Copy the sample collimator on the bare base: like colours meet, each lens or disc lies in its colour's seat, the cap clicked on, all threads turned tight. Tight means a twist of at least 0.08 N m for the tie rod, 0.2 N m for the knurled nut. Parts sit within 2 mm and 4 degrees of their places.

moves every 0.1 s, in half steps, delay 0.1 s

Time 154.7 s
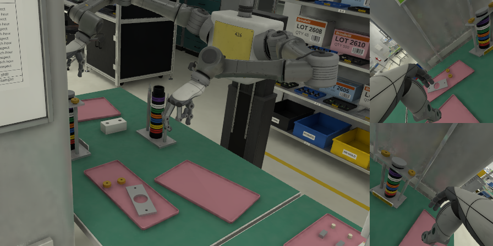C525 R395633624500600500424500435063t512511634i526590635m507591636r489543571e435557722 L507633529500600500576500565065t512490634i526409635m507408635r489456571e617579537

B503537466
B504549456
B506557449
B507561445
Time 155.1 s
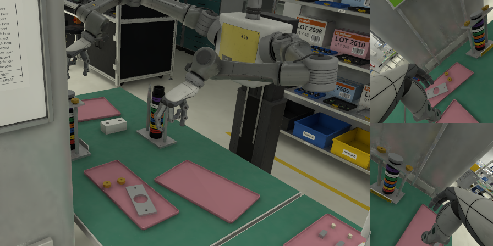C525 R400633631500600500418500443063t512511634i526590635m507591636r489543571e447557724 L502633525500600500582500557065t512490634i526409635m507408635r489456571e612579523

B507562444
B506558447
B505550454
B504539464
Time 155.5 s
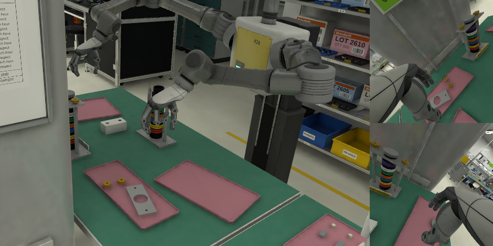C525 R408633640500600500410500457063t512511634i526590635m507591636r489543571e470557725 L492633520500600500590500543065t512490634i526409635m507408635r489456571e601579501

B502525477
B501511490
hold
hold
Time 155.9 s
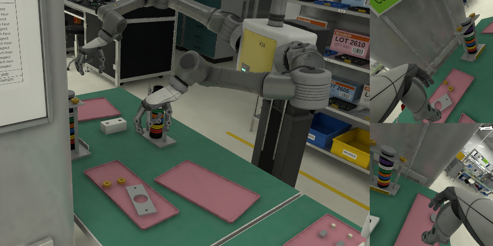C525 R412633643500600500408500462063t512511634i526590635m507591636r489543571e480557725 L488633518500600500593500538065t512490634i526409635m507408635r489456571e594579491

hold
hold
hold
R504500499 L504502499
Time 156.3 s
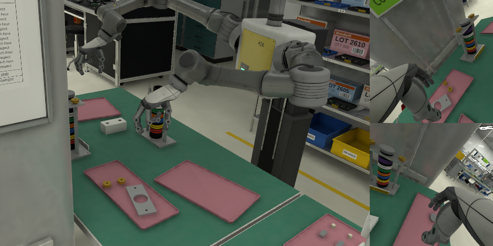C525 R411633644500600500408500462063t512511634i526590635m507591636r489543571e480557725 L488633519500600500593500538065t512490634i526409635m507408635r489456571e594579491

R503512501e496516495 L501510502e494516502
R501526504e496532495 L501524504e494530502
R501540502e496544495 L501540502e494542502
R502548499e495548493 L502550499e496548501
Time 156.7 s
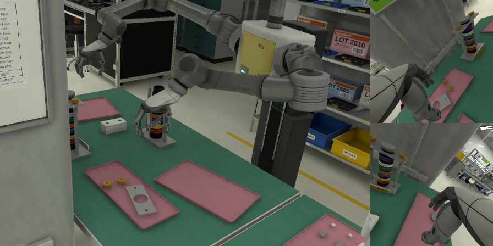C525 R411637644500600500408500462063t512511634i526590635m507591636r489543571e480560725 L488637519500600500593500538065t512490634i526409635m507408635r489456571e594582491

R504546499e495546493 L502546499e496548501
R503540501e496544495 L503540501e496544501
R503534501e498540494 L503534501e496538501
R503538501e498546494 L503540501e496544501
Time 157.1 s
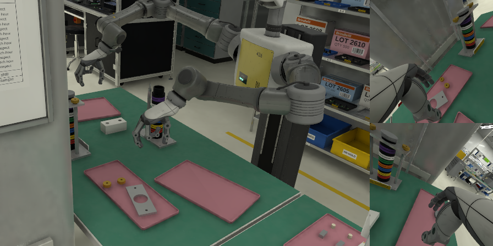C525 R411647644500600500408500462063t512511634i526590635m507591636r489543571e480569724 L488647519500600500593500538065t512490634i526409635m507408635r489456571e594591491

R503540501e498548494 L503540501e496548501
R502542499e496550495 L502542499e496548501
R502540499e496546495 L502540499e496544501
R503540501e496544495 L503540501e494542502
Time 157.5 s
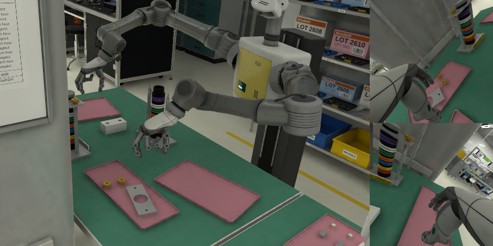C525 R411656644500600500408500462063t512511634i526590635m507591636r489543571e480578724 L488656519500600500593500538065t512490634i526409635m507408635r489456571e594600491

R503536501e498542494 L503538501e494542502
R503538501e498546494 L503538501e496544501
R503534501e499546496 L502534499e496542501
R503524501e499536496 L503524501e496534501
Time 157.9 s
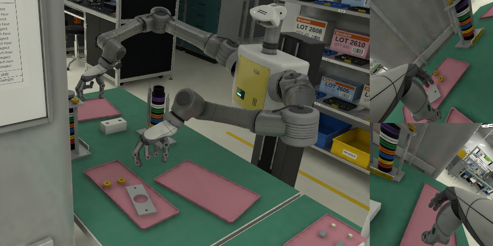C525 R411665644500600500408500462063t512511634i526590635m507591636r489543571e480587724 L488664519500600500593500538065t512490634i526409635m507408635r489456571e594608491

Re499518496
hold
hold
hold
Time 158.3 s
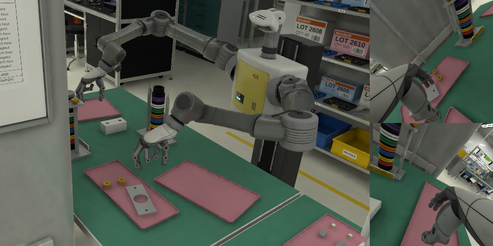C525 R412666644500600500408500462063t512511634i526590635m507591636r489543571e480591725 L488666519500600500593500538065t512490634i526409635m507408635r489456571e594612491

hold
R493494503500504500500 L498498488
R479490508500510500500 L495496474
R460496513500516500500 L492508456
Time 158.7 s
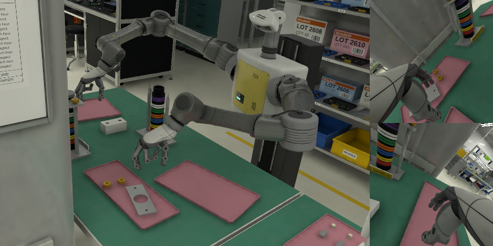C525 R410666644500600500407500464063t512511634i526590635m507591636r489543571e480591724 L488666518500600500593500538065t512490634i526409635m507408635r489456571e594612491

R442510517500520500500 L488526440
R429522520500520500500 L485540431
R419526524501520502500 L482542430
R418530526501522502500 L486538439
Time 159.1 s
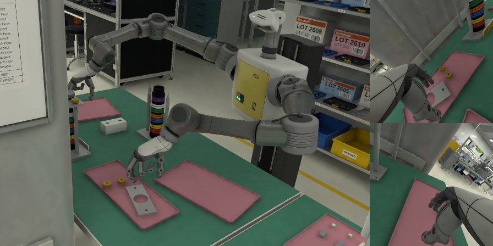C525 R397669648501600500403501477063t512511634i526590635m507591636r489543571e477594719 L485672505501600500593499538065t512490634i526409635m507408635r489456571e595615491

R420528526501522502500 L490530450499498503500
R424528524501520502500 L494522468
R429526522499520503500 L497512480
R439522520499522503500 L500504489
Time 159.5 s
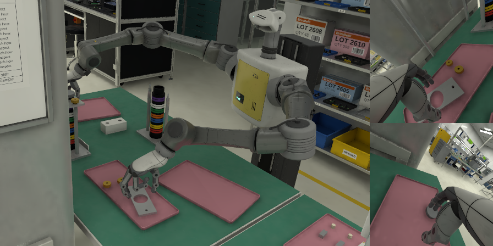C525 R382674653501600500401501490063t512511634i526590635m507591636r489543571e473602710 L482678496500600500592500538065t512490634i526409635m507408635r489456571e595619491

R451516516501522504500 L501500497500500500500
R466510511501518504500 L503498501
R481506505501512502500
R493502503
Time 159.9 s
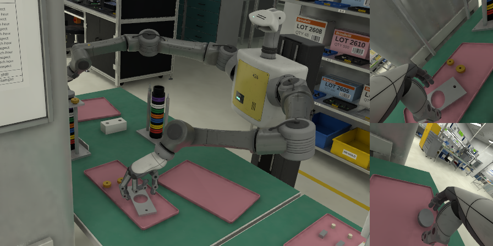C525 R370678656501600500400501506063t512511634i526590635m507591636r489543571e470610699 L482679495500600500592500538065t512490634i526409635m507408635r489456571e594619491

R501500502501502502500
hold
hold
hold
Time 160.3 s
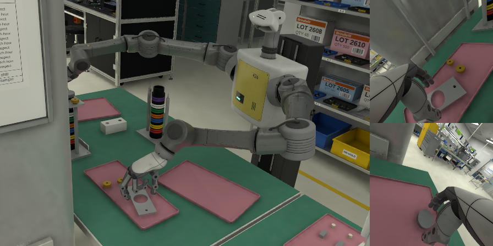C525 R370679657500600500400500507063t512511634i526590635m507591636r489543571e470611698 L482679495500600500592500538065t512490634i526409635m507408635r489456571e594619491

hold
hold
L502498499
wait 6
R497510499t500501500i500499500m500499500 L501510504
R494522496t500506500i500497500m500497499r500500499 L502522506500498500500t500495500i500503500m500503500r500500499
R496524495t500501500i500499500m500498500r501500500 L502524506t500499500i500501500m500501500r500501500
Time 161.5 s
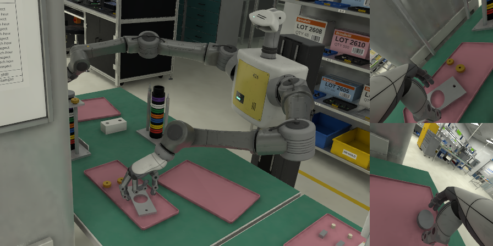C525 R369680656500600500400500507062t512512634i526589635m507590636r489543571e470612697 L482680495500600500592500539065t512490634i526409635m507409635r489456571e594619491

R501514497t500503500i500498500m500498500r501500500 L501516502t500498500i500502500m500502500e493504503
Rt500499500i500501500r500500501 L503506501t500501500i500499500m500499500
R503498503
Ri500501500 Lr500499500
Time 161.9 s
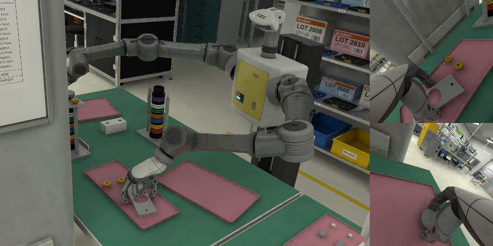C525 R368683656500600500400500507058t513514634i526588635m507588636r490543571e469614695 L482684495500600500592500539062t512488634i526410635m507410635r489457571e594621491

hold
R504498500 Lt500499500i500502500m500502500
Lt501496500i500505500m500505500
hold
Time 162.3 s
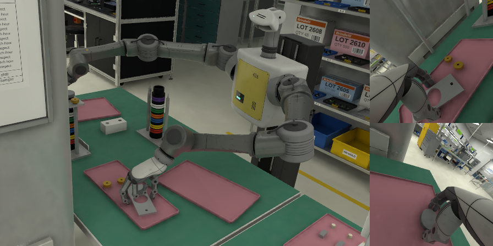C525 R368684656500600500400500507058t513514634i526588635m507588636r489543572e469614695 L482684495500600500592500539061t512488634i526411635m507410635r489456571e594621491

L501500502t501496500i500505500m500505500
L501500502t500502500i500505500m500505500
Lt500499500i500501500m500501500
Lt501486499i499505500m500504499r500500498
Lt502473495i499509498m500509497r500500497
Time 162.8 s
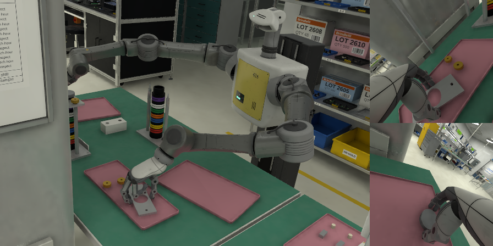C525 R368684656500600500400500507058t513514634i526588635m507588636r489543572e469614695 L482684495500600500592500539055t512488634i526416636m507416635r489456571e594621491

L503498501t503466492i499514497m499514496r500500497
Lt502469492i499515497r500500497
L502498499t502468492i498518497m499517495r500500497
L502504499t502476494m500514497r500500497
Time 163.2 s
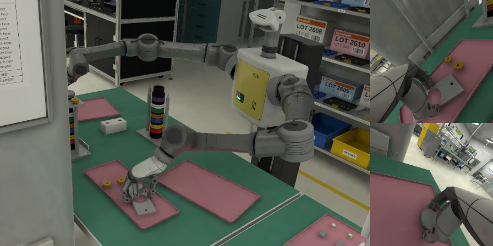C525 R368683656500600500400500507058t513514634i526588635m507588636r489543572e469614695 L482683495500600500592500539041t514477633i525421634m506418634r489456568e594620491

Lt502475494i499513498m500515497r500500497
Lt502473493i499513498m500515496r500499497
Lt502472492r500499497
Lt502472492r500499497
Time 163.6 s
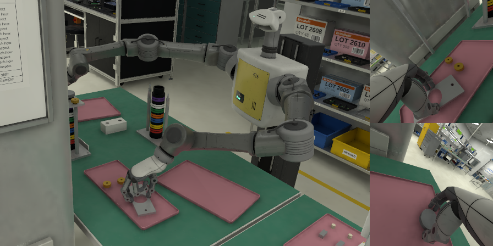C525 R368684656500600500400500507058t513514634i526588635m507588636r489543572e469614695 L482683495500600500592500539040t514477634i525422635m507419635r489456564e594620491

L504500500t502472492r500499498
L504494500t502472492
L503484501t502472492r500499499
L503474501500502500500t502472492
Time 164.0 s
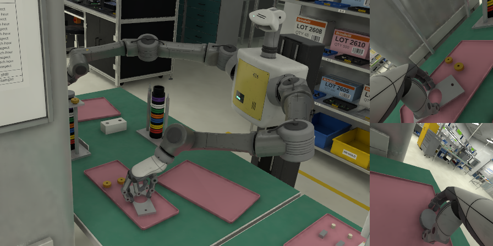C525 R368684656500600500400500507058t513514634i526588635m507588636r489543572e469614695 L482682495500600500592500539040t514477634i526422635m507419635r489454561e594620491

L503472501500510500500t502472492
L503478501500522500500t502472492
L500486500500542500500t502472492
L500492500500558500500t502472492
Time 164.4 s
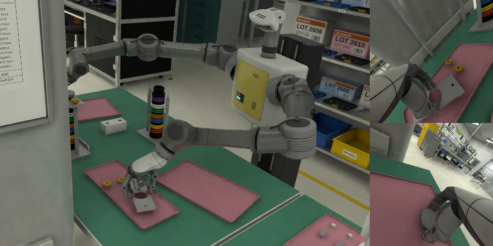C525 R368683656500600500400500507058t513514634i526588635m507588636r489543572e469614695 L482678495500600500595500532040t514477634i526422635m507419635r489454560e595617491

L499496498500570500500t502472492
L499496498500578500500t502472492
L499494498500584500500t502472492
L499496503501584502500t502472492
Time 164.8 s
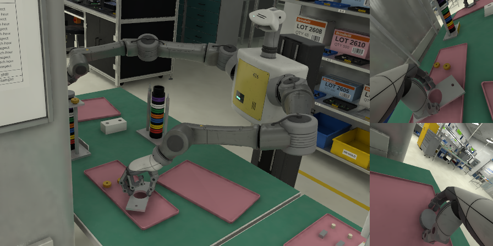C525 R368683656500600500400500507058t513514634i526588635m507588636r489543572e469614695 L482678495501600500599499485040t514477634i526422635m507419635r489454560e594615491

L500496504501578502500t502472492
L501496504500568500500t502472492
L501498502499552498500t502472492
L503500501499534498500t502472492
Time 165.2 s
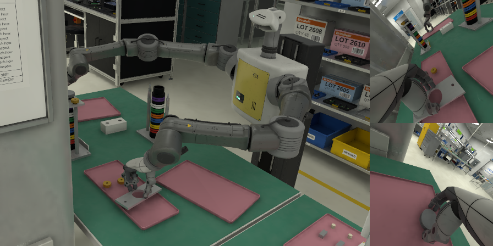C525 R368684656500600500400500507058t513514634i526588635m507588636r489543572e469614695 L481677495499600500576500435040t514477634i526422635m507419635r489454560e584620494

L503506501499516498500t502472492
L503512501t502472492
L503514501t502472492
L503510501500500500500t502472492
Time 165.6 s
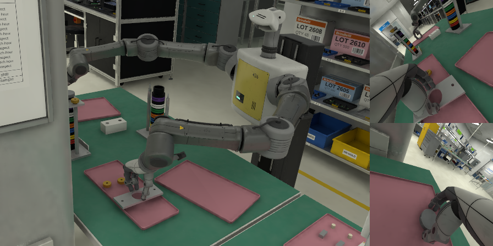C525 R368684656500600500400500507058t513514634i526588635m507588636r489543572e469614695 L481679495500600500564500423040t514477634i526422635m507419635r489454560e579622496

L503504501t502472492
Lt502472492
Lt502472492
Lt502472492
L503502501t502473493
L503500501t501482496i499506499m499508498r500501502
